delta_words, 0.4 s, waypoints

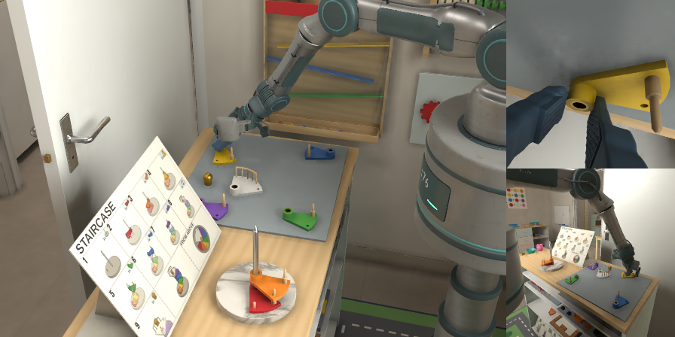R -110 1008 1626, -64 75 14, -23 -2 -97, 25. Base. Camera 1044, 0 56 83, 100 1 0

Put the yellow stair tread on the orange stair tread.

R right 1 up 31 near 8 ccw 1 close 25 B500500500
